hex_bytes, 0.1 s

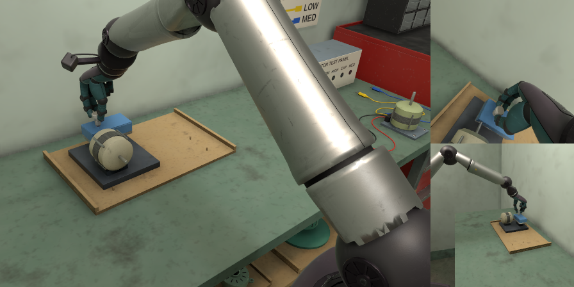R -245 463 848, 0 100 -1, -67 1 74, 13, tips 15 30 124, 24 59 125, 6 58 124, -10 43 56, -22 42 51. Camera 585, 3 53 85, 100 -6 0

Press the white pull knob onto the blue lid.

7FF7FF81C800800800FF38008008008008008007F47F17FE800800800800800800
